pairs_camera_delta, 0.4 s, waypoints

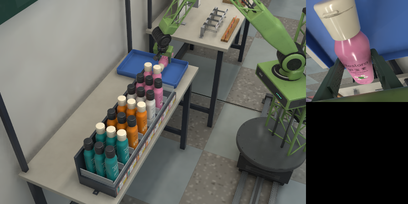R 72 -254 2195, 10 47 88, -94 -24 24, 55. Base. Camera 1374, 0 -74 -67

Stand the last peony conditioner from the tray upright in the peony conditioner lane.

position x=-3 y=-46 z=-86 rotation rx=-9.6 ry=-3.3 rz=+18.9 grip=-25 | base forward=+0 left=+0 turn_left=+0.0
